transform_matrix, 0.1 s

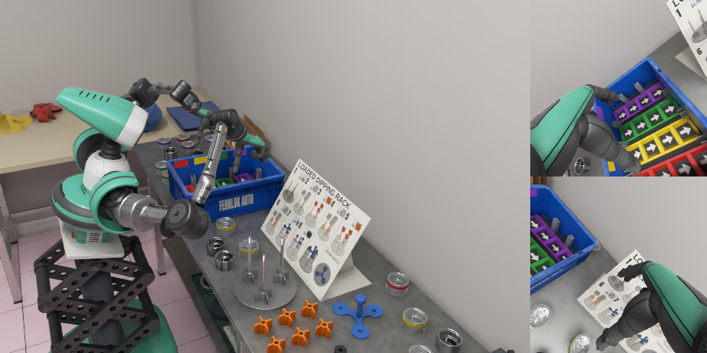R 501 -252 303, 1 -2 -100, 96 27 0, 96, tips 15 -12 123, 24 105 124, 6 106 125, -10 40 66, -21 39 59. L 469 21 286, 0 0 -100, -100 0 0, 96, tips 15 12 123, 24 -105 124, 6 -106 125, -10 -40 66, -21 -39 60. Base. Camera -84 -1572 1059, 38 79 -49, 90 -43 1
right matrix: -0.270 0.963 0.006 0.501 0.963 0.270 -0.017 -0.252 -0.018 0.002 -1.000 0.303; gripper: 0.096; thumb: 0.015 -0.012 0.123; index: 0.024 0.105 0.124; middle: 0.006 0.106 0.125; ring: -0.010 0.040 0.066; little: -0.021 0.039 0.059
left matrix: 0.001 -1.000 -0.002 0.469 -1.000 -0.001 0.000 0.021 0.000 0.002 -1.000 0.286; gripper: 0.096; thumb: 0.015 0.012 0.123; index: 0.024 -0.105 0.124; middle: 0.006 -0.106 0.125; ring: -0.010 -0.040 0.066; little: -0.021 -0.039 0.060
base: 0.000 0.000 0.000

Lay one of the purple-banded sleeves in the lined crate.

right matrix: -0.270 0.963 0.007 0.500 0.963 0.270 -0.017 -0.252 -0.018 0.002 -1.000 0.303; middle: 0.005 0.106 0.125
left matrix: 0.001 -1.000 -0.001 0.469 -1.000 -0.001 0.000 0.023 0.000 0.001 -1.000 0.285; thumb: 0.015 0.011 0.124; index: 0.024 -0.103 0.125; middle: 0.006 -0.105 0.125; ring: -0.010 -0.040 0.067; little: -0.021 -0.039 0.061
